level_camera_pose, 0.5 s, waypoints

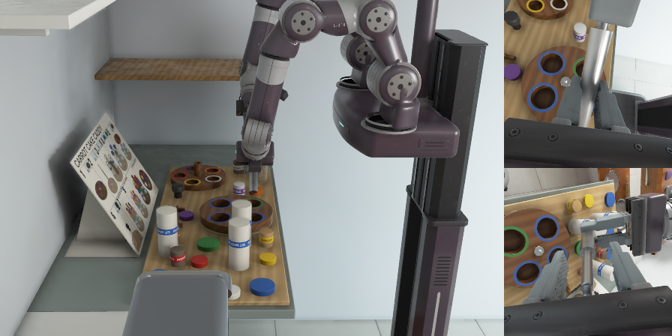R 10 544 1566, 2 71 -71, 3 -71 -71, 56. L 11 605 1503, -3 70 71, 100 1 4, 21. Base. Camera 798, 0 37 93, 100 -1 0
R502636641502571429503429429056 L503651626497570571600501504021 B500500500

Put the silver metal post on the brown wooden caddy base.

R502636642502571429503429429000 L503651626497570571600501504000
